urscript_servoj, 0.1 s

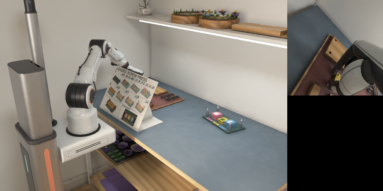R joints -42 58 59 -61 60 52, 720 434 30, 0 -20 -98, 100 -7 1, 7, tips 22 46 176, 22 86 178, 9 62 105, -14 57 94, -31 56 85. Torso joints 517. Base. Camera -478 -1168 799, 57 72 -38, 78 -62 -1
servoj([-0.7327, 1.0155, 1.0235, -1.0637, 1.0409, 0.9010])
rq_move(242)
set_thumb([0.022, 0.046, 0.176])
set_index([0.022, 0.086, 0.178])
set_middle([0.009, 0.062, 0.105])
set_ring([-0.014, 0.057, 0.094])
set_little([-0.031, 0.056, 0.085])
set_torso([0.517])
set_base([0.000, 0.000, 0.0000])

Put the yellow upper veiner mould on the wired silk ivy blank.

servoj([-0.7263, 1.0016, 1.0495, -1.0646, 1.0265, 0.9112])
set_thumb([0.021, 0.046, 0.176])
set_index([0.022, 0.088, 0.178])
set_ring([-0.015, 0.057, 0.094])
set_little([-0.030, 0.056, 0.085])
